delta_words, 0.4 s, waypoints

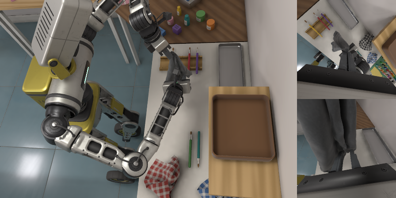R -34 1040 640, 18 57 80, 98 -17 -10, 22. L -69 836 622, 34 94 -4, 45 -20 -87, 2. Base. Camera 1222, -15 88 46, 98 17 0

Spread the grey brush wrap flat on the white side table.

R left 3 down 1 away 4 tipaway 0 close 15 L right 0 open 3
